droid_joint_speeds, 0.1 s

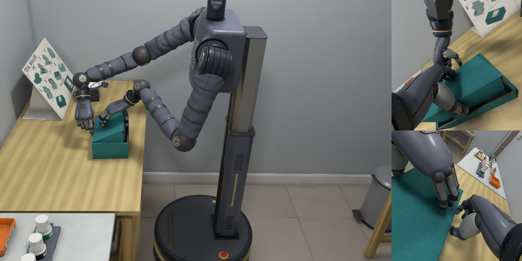R joints 53 11 -61 51 88 -71 -64, 549 -7 877, -15 0 -99, -4 100 0, 21, tips 15 22 124, 15 72 125, 6 44 74, -10 40 66, -21 39 59. L joints 14 5 -51 108 -19 -88 52, 450 -13 908, 8 0 -100, -100 -4 -8, 88, tips 14 3 124, 21 -99 125, 4 -100 126, -12 -98 122, -27 -97 106. Torso joints 812. Base. Camera 287 1528 1880, -11 -83 -54, -99 8 7

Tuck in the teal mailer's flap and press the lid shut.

[0.00, 0.01, 0.00, 0.02, 0.00, 0.00, 0.01, 0.80, 0.000, 0.000, 0.000, 0.000, 0.000, 0.000, 0.000, 0.000, 0.000, 0.000, 0.000, 0.000, 0.000, 0.000, 0.000, -0.08, 0.01, -0.05, 0.10, -0.07, -0.05, 0.03, 0.23, 0.000, 0.000, 0.000, 0.000, 0.000, 0.000, 0.000, 0.000, 0.000, 0.000, 0.000, 0.000, 0.000, 0.000, 0.000, 0.000, 0.000, 0.000, 0.00]
